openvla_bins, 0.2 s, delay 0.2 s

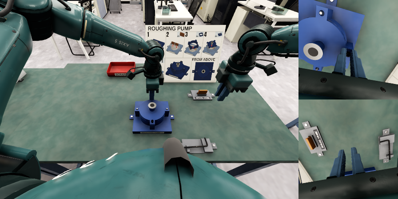R 271 -15 466, 0 66 75, 0 75 -66, 14. L 11 -16 554, 0 67 74, -2 -74 67, 11. Base. Head 10 49. Camera 486, 0 -66 -75

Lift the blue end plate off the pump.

128 128 128 128 128 128 33 128 128 128 128 128 128 50 128 128 128 128 128
